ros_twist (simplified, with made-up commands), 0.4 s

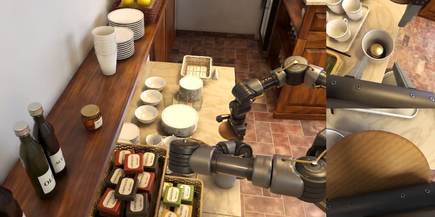R 532 11 163, 0 -2 -100, 90 -43 1, 108. L 394 149 168, 47 -33 -82, -59 -81 -1, 64. Camera -124 919 1255, 62 -45 -64, -59 -80 0

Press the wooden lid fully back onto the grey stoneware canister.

right_twist: {linear: {x: -0.025, y: 0.022, z: 0.003}, angular: {x: -0.02, y: 0.02, z: 0.00}}
right_gripper: {position: 0.098}
left_twist: {linear: {x: -0.023, y: 0.002, z: 0.002}, angular: {x: -0.14, y: -0.15, z: 0.04}}
left_gripper: {position: 0.064}
